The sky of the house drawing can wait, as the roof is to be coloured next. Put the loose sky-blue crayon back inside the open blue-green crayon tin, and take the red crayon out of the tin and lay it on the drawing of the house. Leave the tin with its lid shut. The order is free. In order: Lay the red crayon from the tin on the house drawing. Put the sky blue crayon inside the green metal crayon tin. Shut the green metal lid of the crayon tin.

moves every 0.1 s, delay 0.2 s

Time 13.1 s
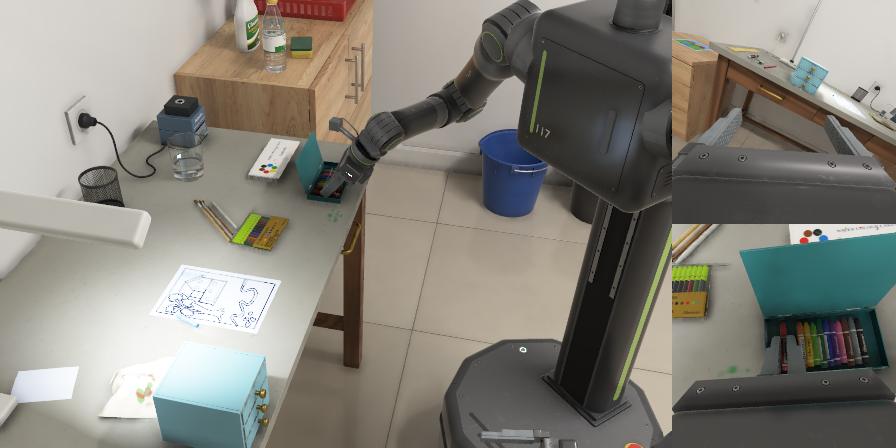C536 R491726591442580515525500597007e573690635 L548719400401507510507465594110e661703436

R501496500
R501492500
R500485499
R498478496
R493474488
R488473479500499500500
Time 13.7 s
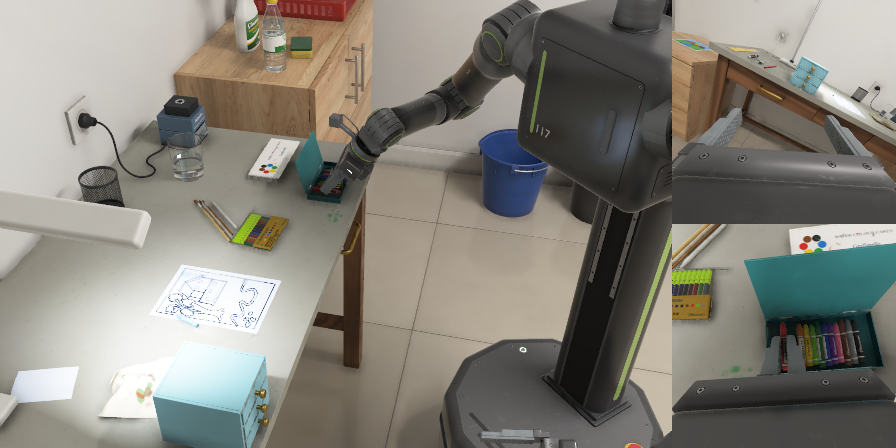C536 R491721590442580515525500597007e568687638 L548719400401507510507465594110e661703436

R482480470
R477490462500499500500
R475497457
R474499455500499501500
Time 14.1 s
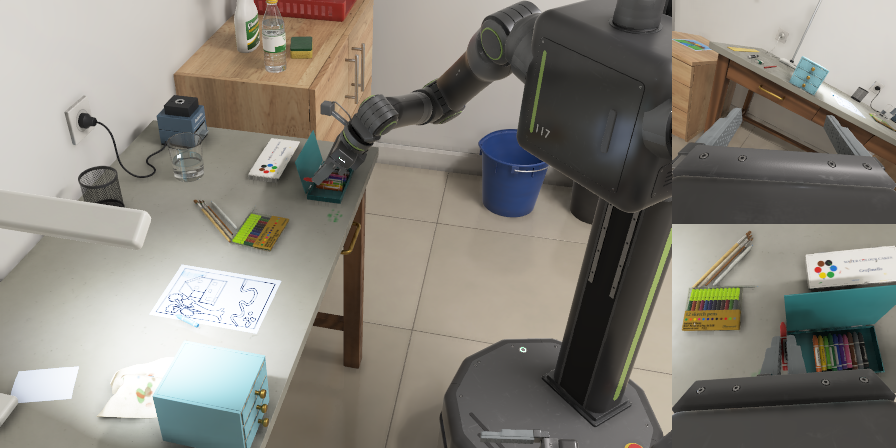C536 R484712580442580514524500597007e556696623 L548719400401507510507466594110e661703436

R474500455
R474501455500499501500
R474501456500498500500
R474501456
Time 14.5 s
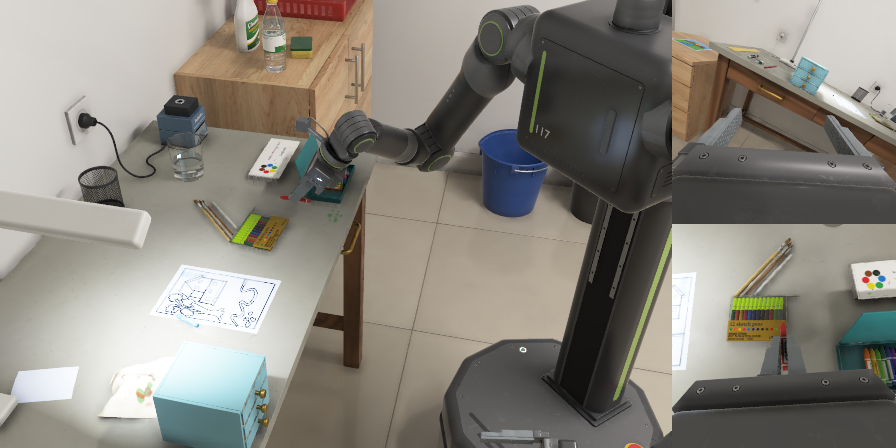C536 R472712560441580514523500597007e548706593 L548719400401507510507465594110e661703436

R474501456
R474502455500499501500
R473501456
R473501456499499501500
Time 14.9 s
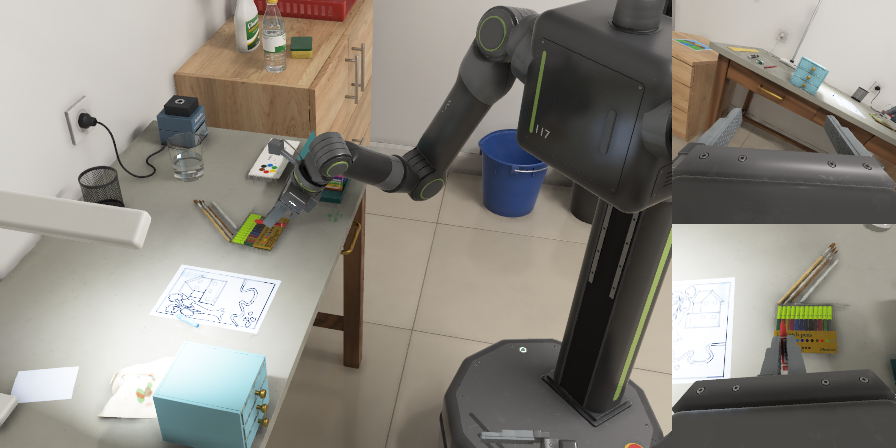C536 R460713540441580513521500598007e541704570 L548719400401507510507465594110e661703437

R474502457499499500500
R476504460500498500500
R478509465
R481514470499499501500
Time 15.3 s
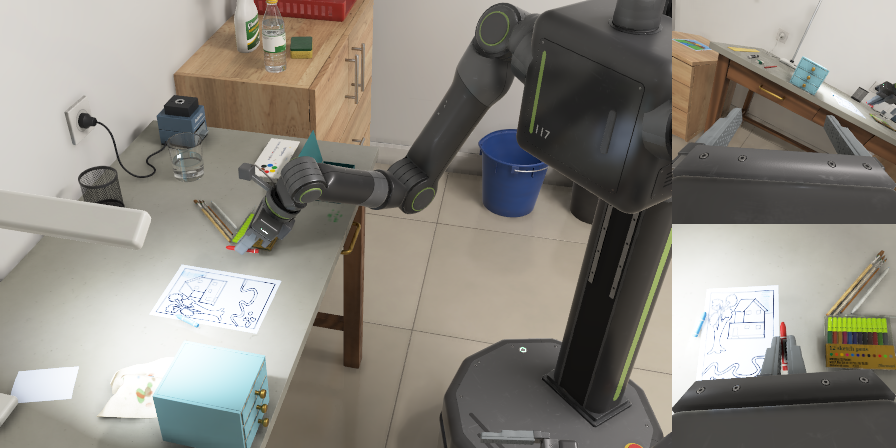C536 R448714520441580512519499598007e533697554 L548719400401507510507465594110e661703437

R485518477
R490520484
R493518491499499500500
R497513496
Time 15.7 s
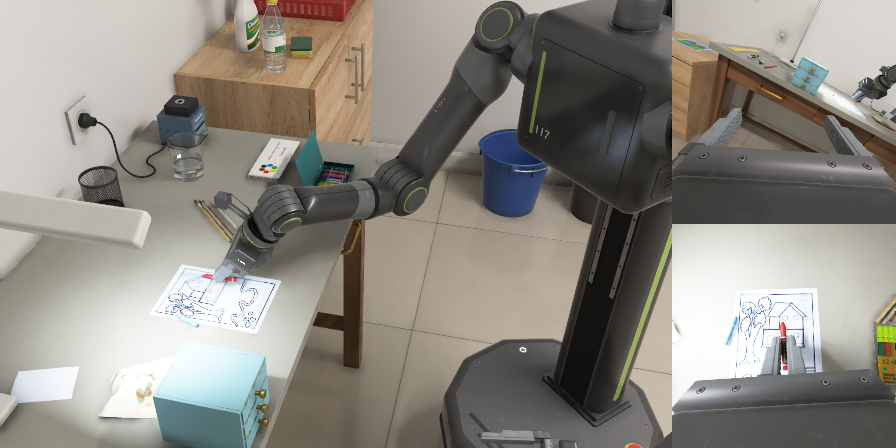C536 R440721507441580511518499598007e529691545 L548719400401507510507465594110e662703437

R499508500
R500505501500500500512
hold
hold
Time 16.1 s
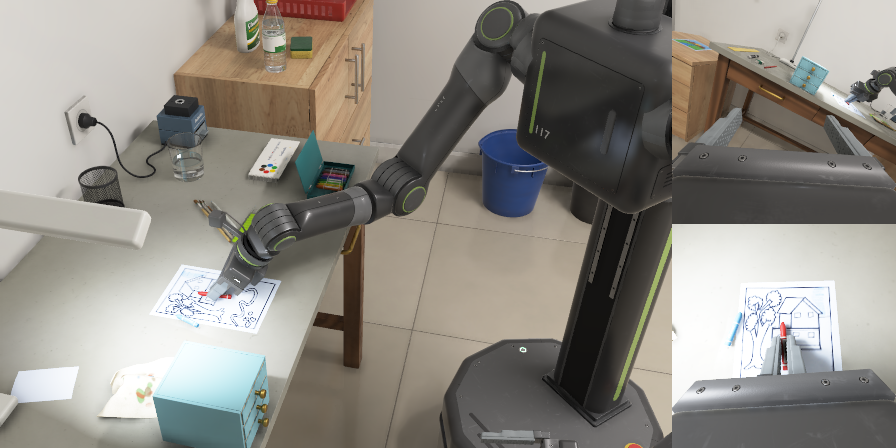C536 R439726505441580510517500599007e529691545 L548719400401507510507465594110e662703437

hold
hold
hold
hold
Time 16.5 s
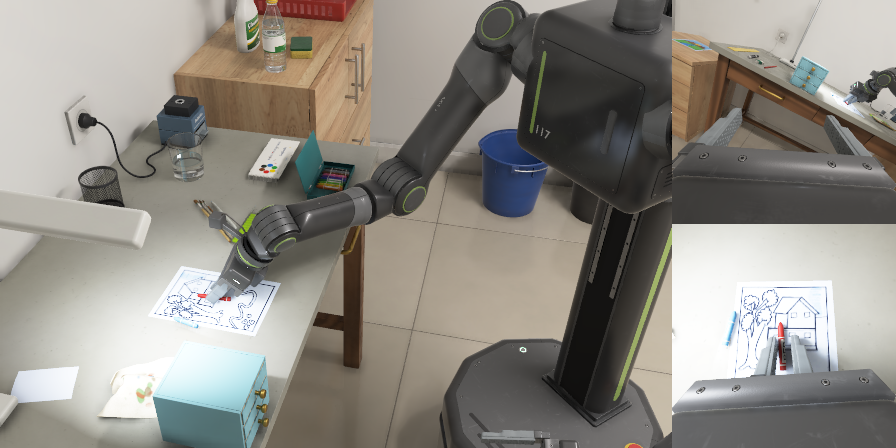C536 R439726505440580511517500599019e529691545 L548719400401507510507465594110e661703437

hold
hold
hold
hold
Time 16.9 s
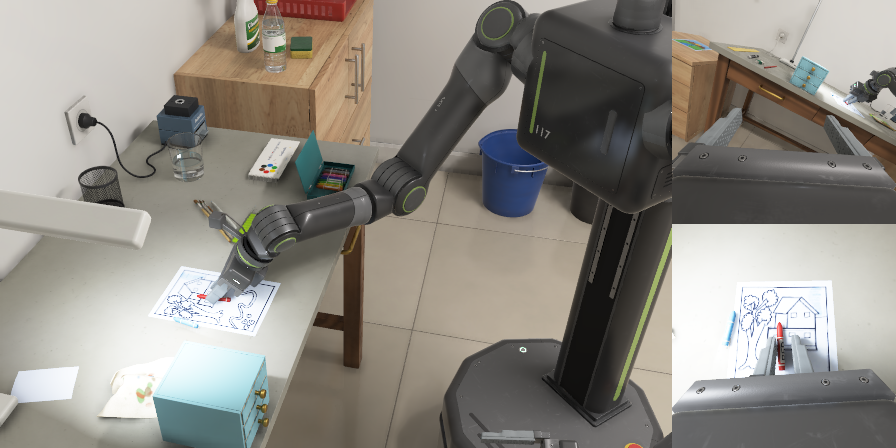C536 R439726505440580511517500599019e529691545 L548719400401507510507465594110e661703437

hold
hold
hold
hold
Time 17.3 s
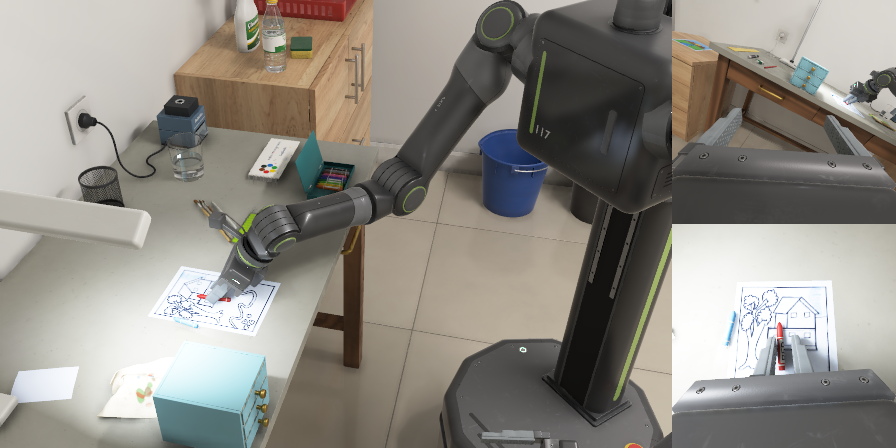C536 R439726505440580511517500599019e529691545 L548719400401507510507465594110e661703437

hold
hold
hold
hold
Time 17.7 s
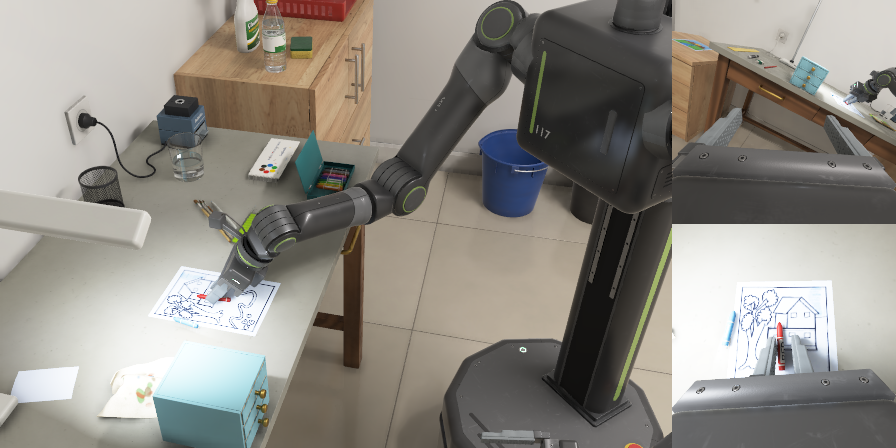C536 R439726505440580511517500599019e529691545 L548719400401507510507465594110e661703437

hold
hold
hold
hold
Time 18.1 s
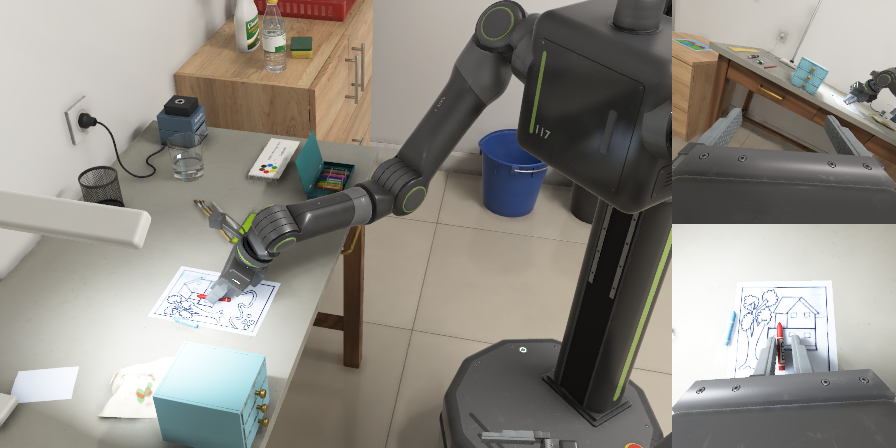C536 R439726505440580511517500599019e529691545 L548719400401507510507465594110e661703437

hold
hold
hold
hold
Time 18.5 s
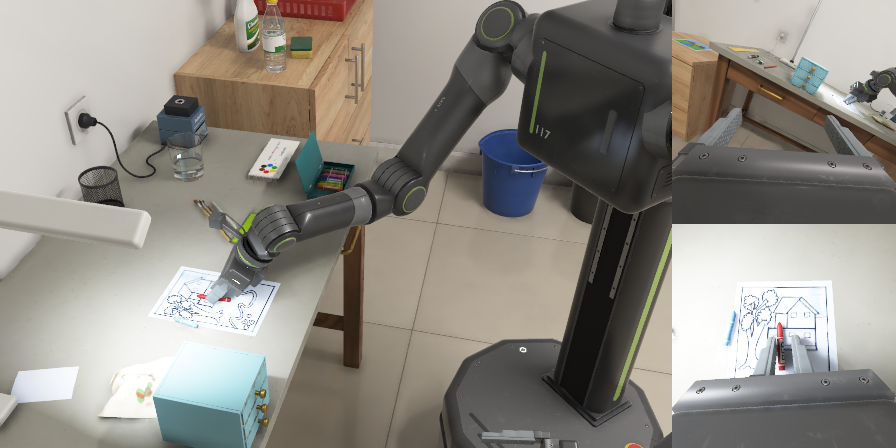C536 R439726505440580511517500599019e529691545 L548719400401507510507465594110e661703437

hold
hold
hold
hold
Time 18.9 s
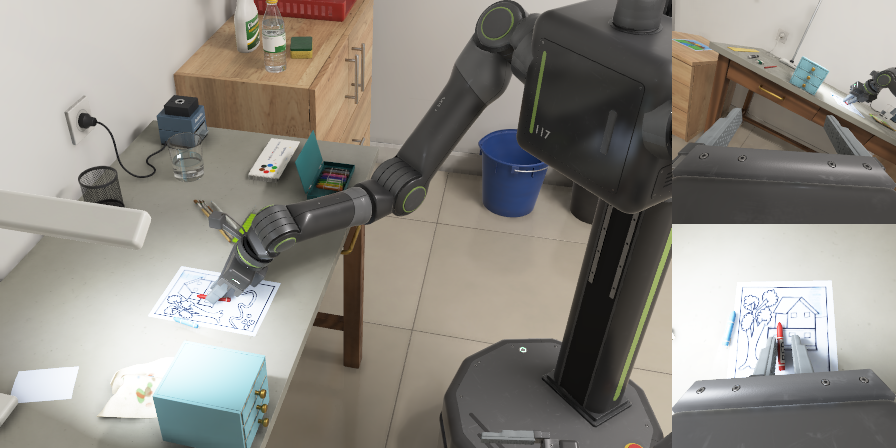C536 R439726505440580511517500599019e529691545 L548719400401507510507465594110e661703437

hold
hold
hold
hold
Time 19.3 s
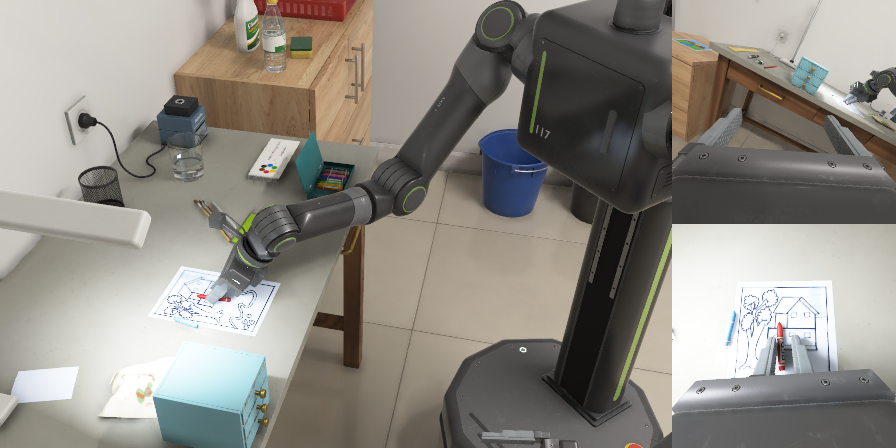C536 R439726505440580511517500599019e529691545 L548719400401507510507465594110e661703437

hold
hold
hold
hold
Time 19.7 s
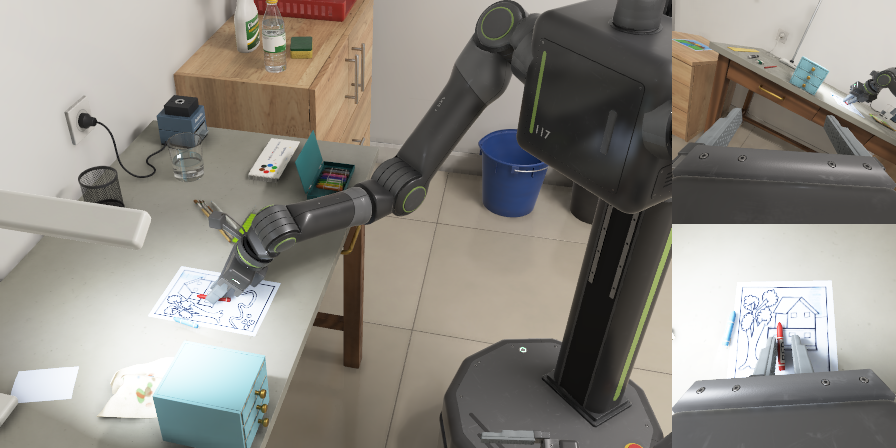C536 R439726505440580511517500599019e529691545 L548719400401507510507465594110e661703437

hold
hold
hold
hold
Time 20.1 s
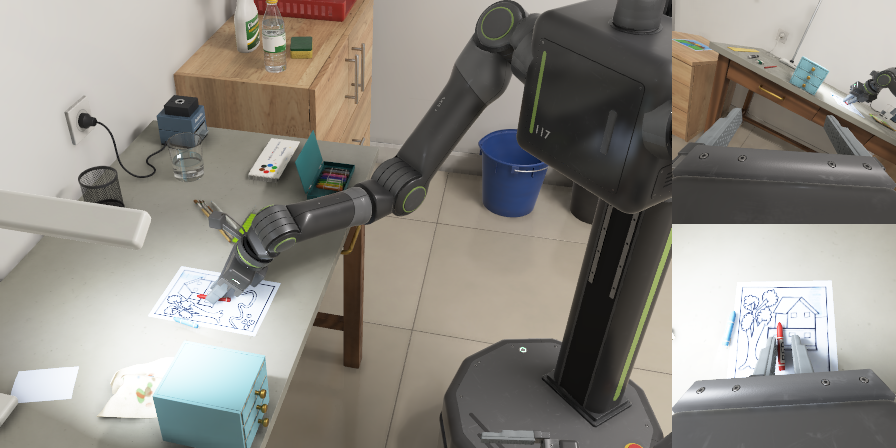C536 R439726505440580511517500599019e529691545 L548719400401507510507465594110e661703437

hold
hold
hold
hold
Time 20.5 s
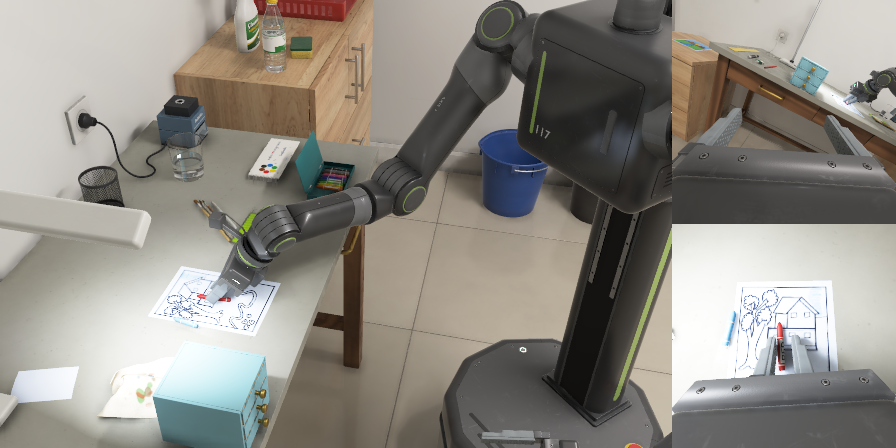C536 R439726505440580511517500599019e529691545 L548719400401507510507465594110e661703437

hold
hold
hold
hold
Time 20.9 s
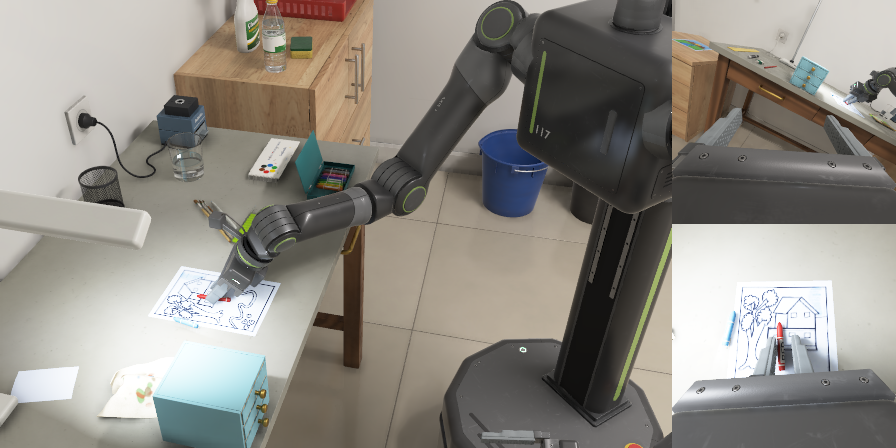C536 R439726505440580511517500599019e529691545 L548719400401507510507465594110e661703437

hold
R501498502
R500494501
R497486497500501501500
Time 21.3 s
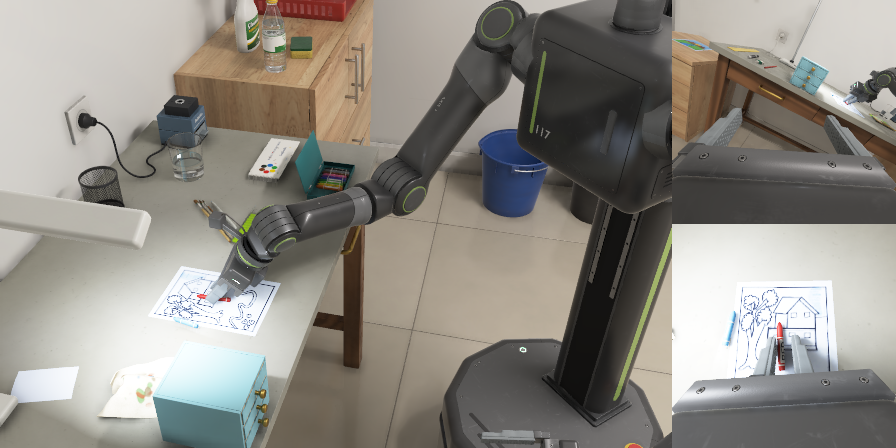C536 R439726505440580511517500599019e529691545 L548719400401507510507465594110e661703437

R495480492
R494480485500501502500
R492484479500501504503
R493491477501501505500
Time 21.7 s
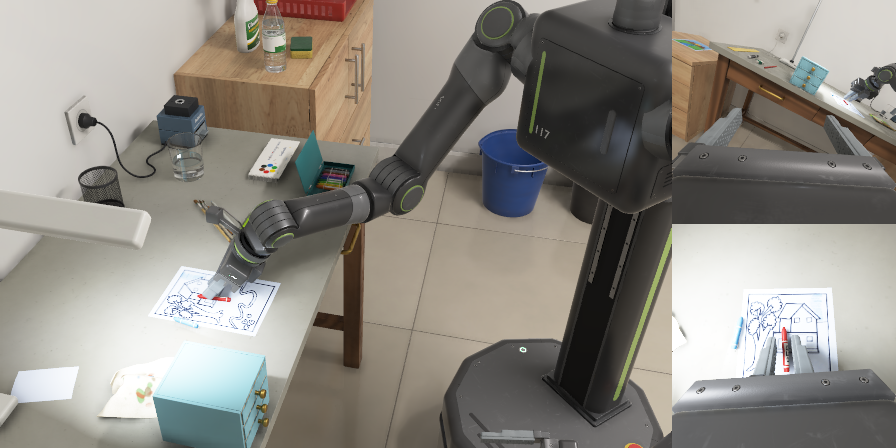C536 R437720502440579511518500598019e526687541 L548719400401507510507465594110e662703437

R495497478501501505500
R496500479500501504500
R497500481500501504500
R498499486500501503500
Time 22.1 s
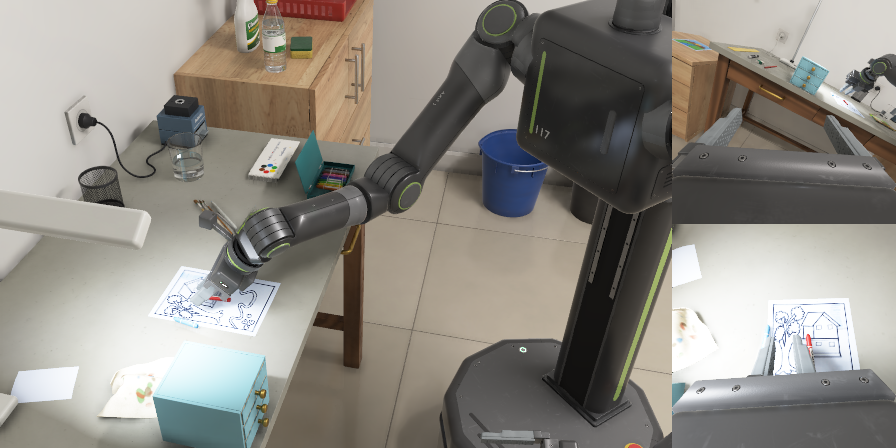C536 R434717492435575513520500598022e524680533 L548719400401507510507465594110e662703437

R499500492500501502500
hold
R501499501
hold
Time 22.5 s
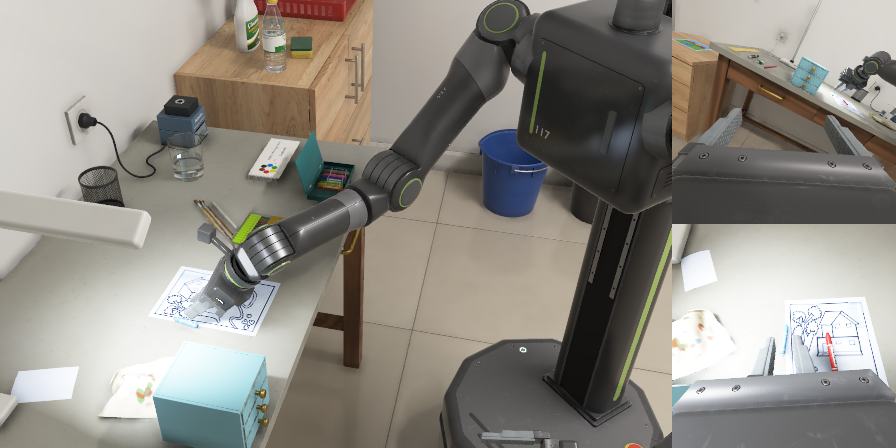C536 R433717486432572515521500598022e524676528 L548719400401507510507465594110e662703437

hold
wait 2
R500500502
R500499503
hold
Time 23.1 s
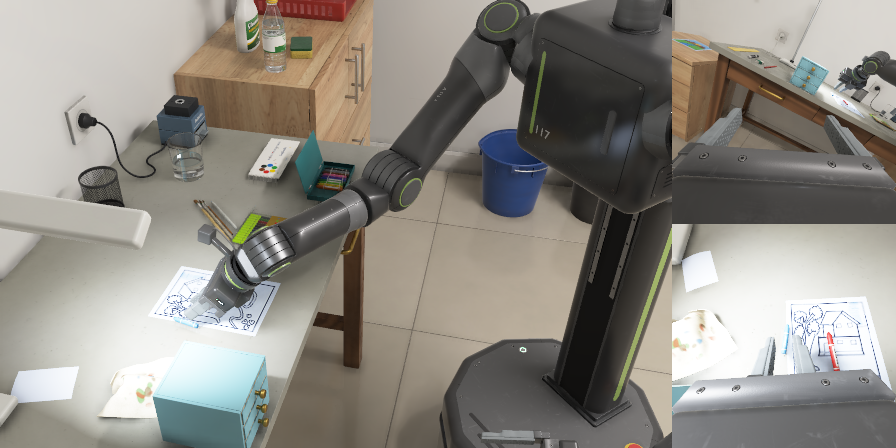C536 R433718486432572515521500598022e524676528 L548719400401507510507465594110e662703437

hold
hold
R498503503
R496506504500501500500
R493509504500502500500
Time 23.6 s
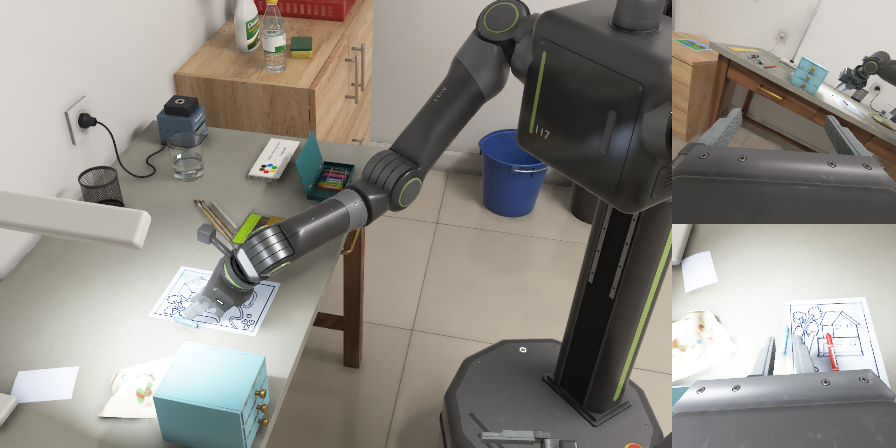C536 R433718486432572515521500598022e523676529 L548719400401507510507465594110e662703437

R492512504500502500500
R493512503500502500500
R496510503
R499507503
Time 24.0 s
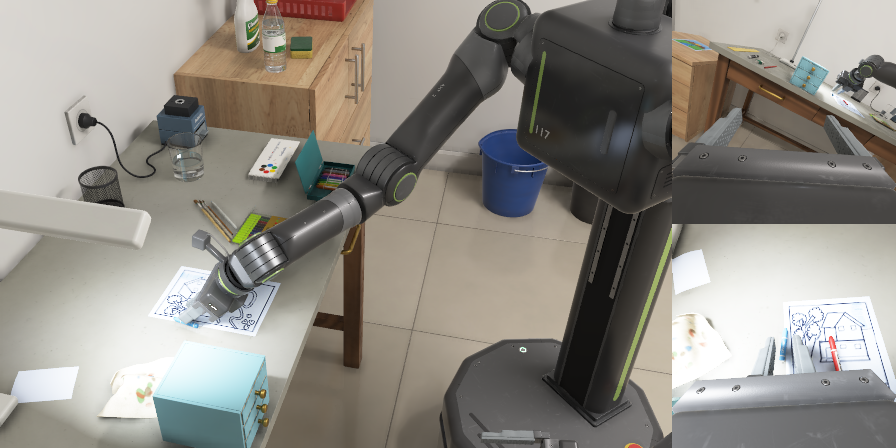C536 R429723488433572517524499597022e520669526 L548719400401507510507465594110e662703437

R501505503
R501502503
hold
hold
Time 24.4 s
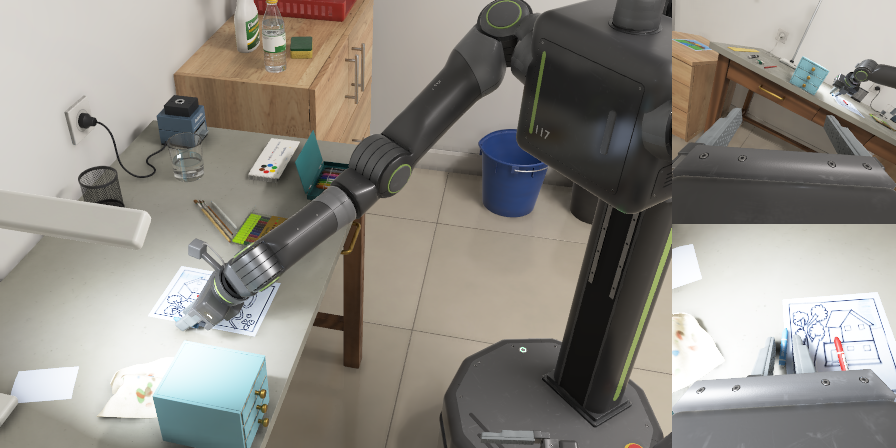C536 R428726488432572517524500597022e518665524 L548719400401507510507465594110e662703437

R502501503499500500478
hold
hold
R503501503
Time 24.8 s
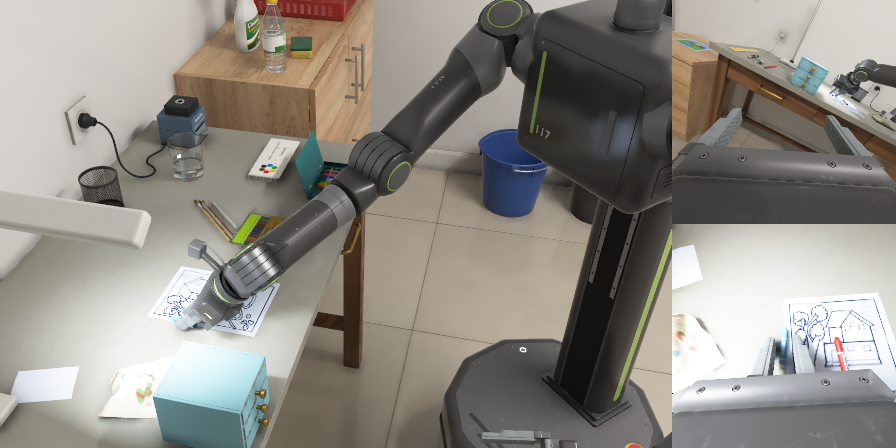C536 R427726488432571517524500597022e518665525 L548719400401507510507465594110e662703437

hold
hold
hold
hold
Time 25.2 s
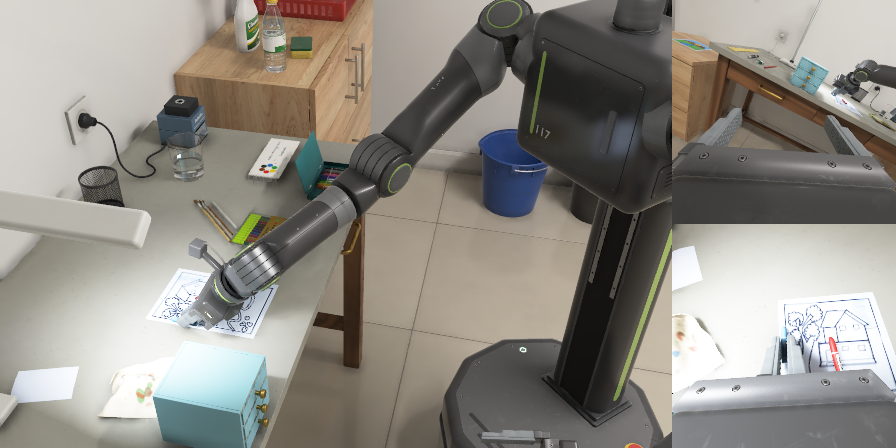C536 R428726488432571517524500597008e518666525 L548719400401507510507465594110e661703437

R502498502
R503494503
R505485508
R508479513
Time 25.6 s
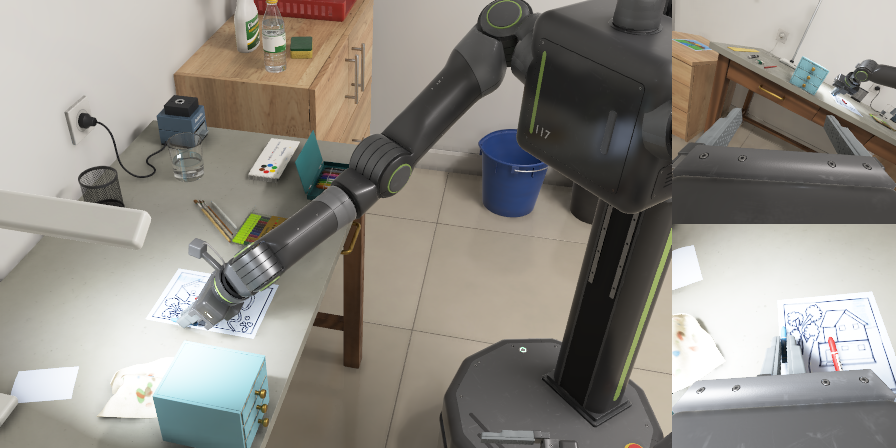C536 R428725488432572517524500597007e519668526 L548719400401507510507465594110e662703437

R512476520
R517476527501500500500
R521481534
R524488540
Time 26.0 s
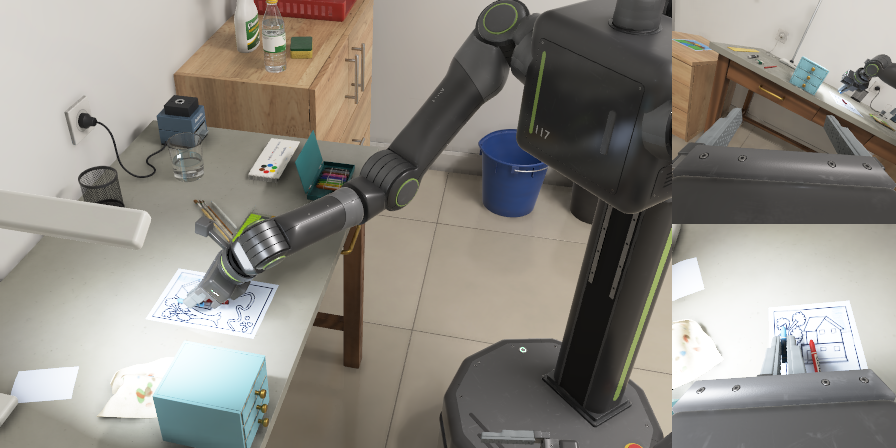C536 R433715496433572517524500597007e525682535 L548719400401507510507465594110e662703437

R526494544
R527498545
R527499545
R527500545
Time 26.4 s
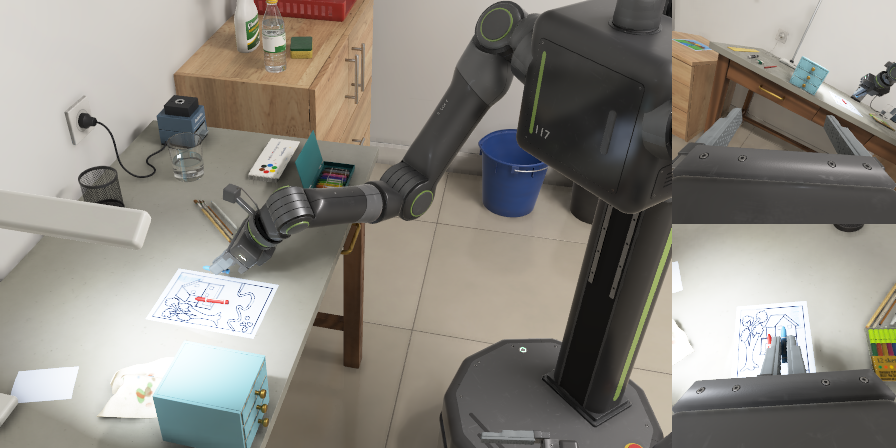C536 R444712513432572517524500597007e535696548 L548719400401507510507465594110e662703436

R527500545
R527500546
R527500546
R527500545
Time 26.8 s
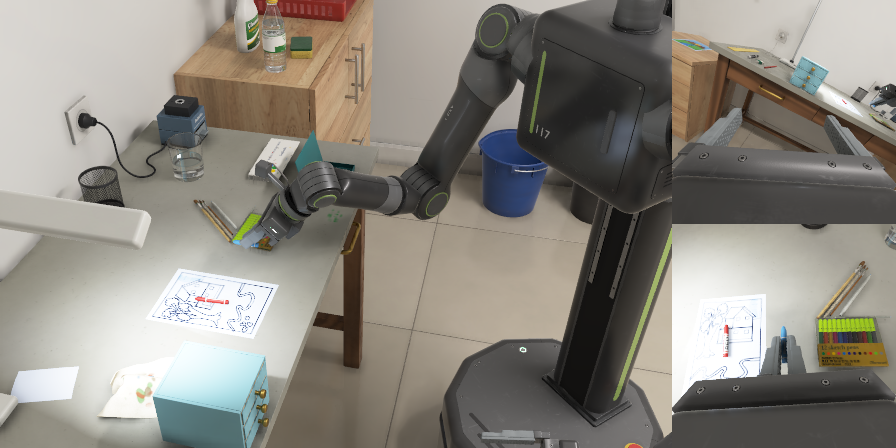C536 R456712533432572517524500597007e545705563 L548719400401507510507465594110e661703436

R527499545
R527499545
R527500545
R527500545
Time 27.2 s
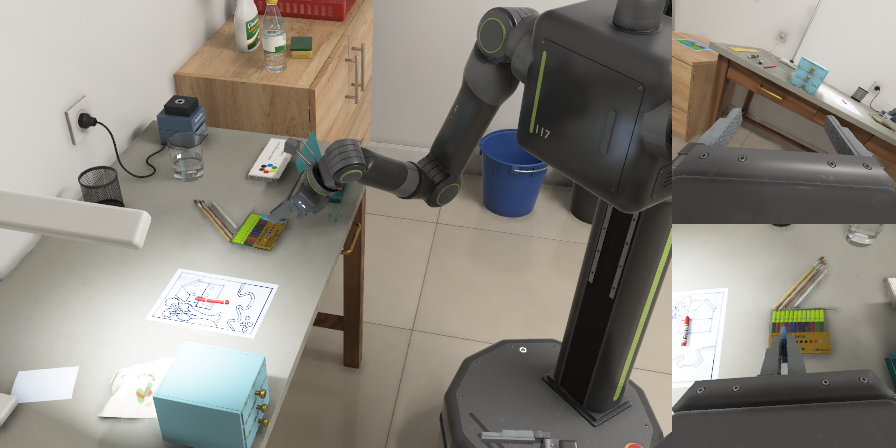C536 R468711552432572517524500597007e554709583 L548719400401507510507465594110e661703436

R527499545
R527499544
R526500543
R525502541
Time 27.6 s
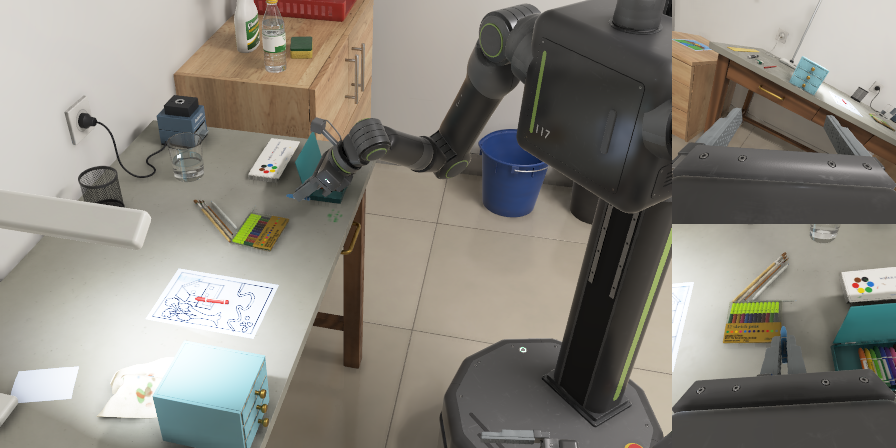C536 R480711571432572517524500597007e562705609 L548719400401507510507465594110e661703436

R522506536
R518512529
R513513521
R509510513
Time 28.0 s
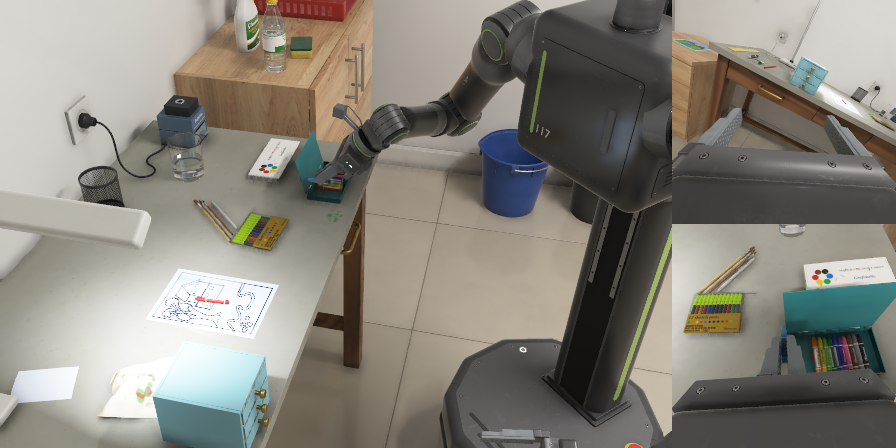C536 R490714587433572517524500597007e572693632 L548719400401507510507466594110e661703436

R505506507
hold
hold
hold
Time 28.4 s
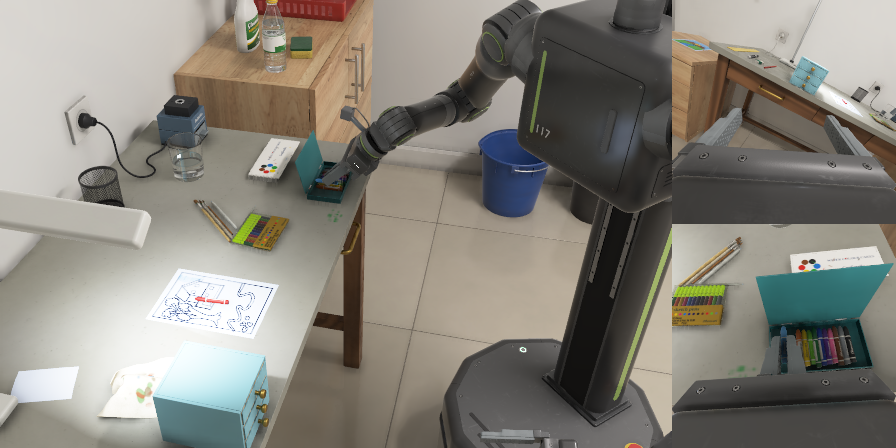C536 R492717591433572517524500597007e576690636 L548719400401507510507465594110e661703436

hold
hold
R501499499
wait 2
R500500500
hold
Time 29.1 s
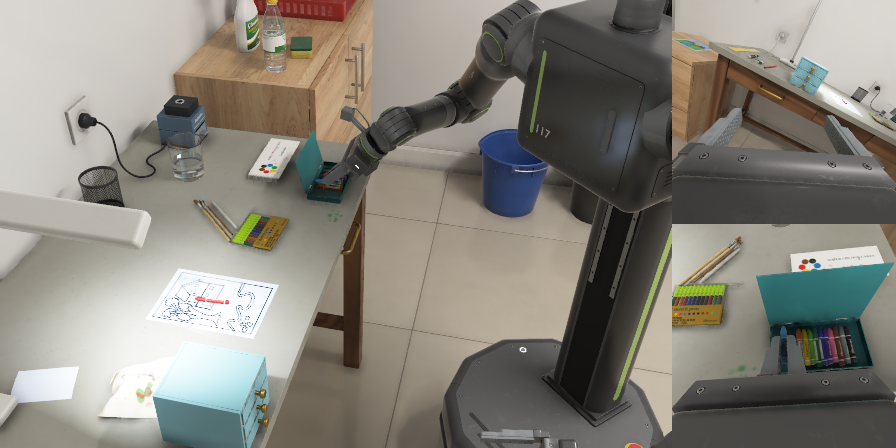C536 R492717590433572517525500597007e576690635 L548719400401507510507465594110e661703436

hold
R500502501
R499506501
R498509501
